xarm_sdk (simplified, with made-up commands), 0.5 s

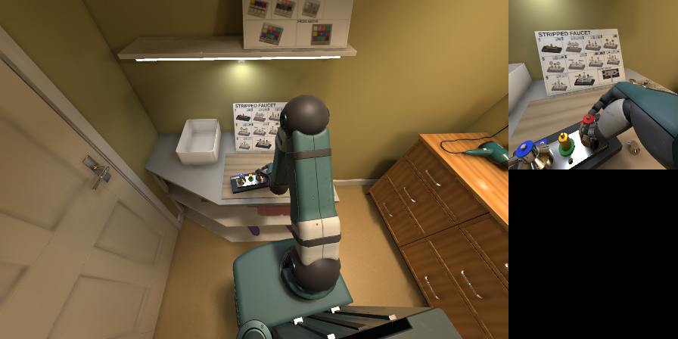R 545 8 108, 49 48 -73, 70 -71 1, 9, tips 14 29 124, 16 62 125, 7 44 65. Base. Head -12 52. Camera 14 157 821, 61 -13 -78, -21 -98 0
arm.set_servo_cartesian([544.6, 8.4, 108.1, 179.5, -42.8, 45.1])
arm.set_gripper_position(78)
arm.move_thumb(13.6, 29.3, 124.4)
arm.move_index(16.0, 62.4, 124.9)
arm.move_middle(6.7, 43.8, 64.9)
base.move(0.0, 0.0, 0.0)
head.move(-12.1, 51.6)

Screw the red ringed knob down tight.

arm.set_servo_cartesian([546.3, 9.5, 107.8, 179.1, -30.4, 54.1])
arm.set_gripper_position(117)
arm.move_thumb(14.5, 26.3, 124.4)
arm.move_index(16.0, 64.8, 124.8)
arm.move_middle(6.7, 43.9, 69.1)
